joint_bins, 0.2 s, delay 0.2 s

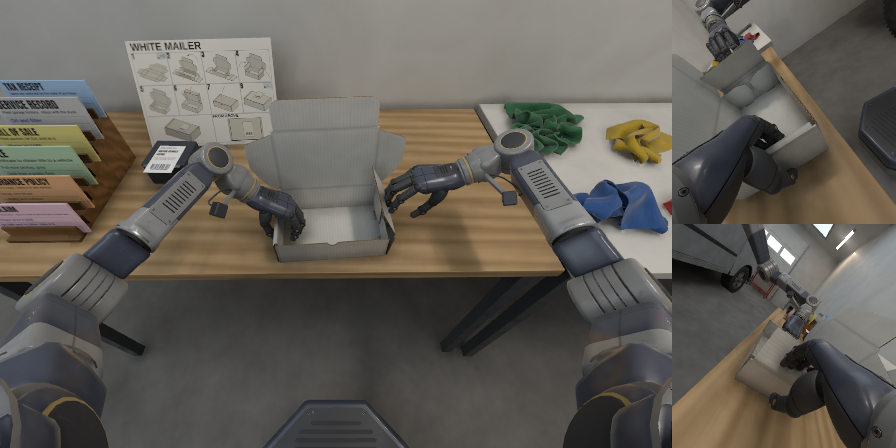R joints 40 63 -64 52 115 -89 -88, 544 -162 876, -3 41 -91, -5 91 41, 48, tips 16 23 125, 21 83 127, 4 88 125, -12 92 121, -27 91 108. L joints 34 61 -71 60 94 -81 -68, 527 127 800, -12 -4 -99, -4 100 -3, 29, tips 15 -25 124, 21 -68 125, 4 -69 125, -13 -69 121, -28 -71 109. Torso joints 521. Base. Head 0 52. Camera 110 0 1376, 62 0 -79, 0 -100 0

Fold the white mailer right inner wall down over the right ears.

125 129 126 134 123 132 136 165 128 130 128 128 126 128 128 126 128 128 126 128 128 125 128 128 128 128 128 128 128 128 76 128 128 128 128 128 128 128 128 128 128 128 128 128 128 128 128 128 128 128 128 128
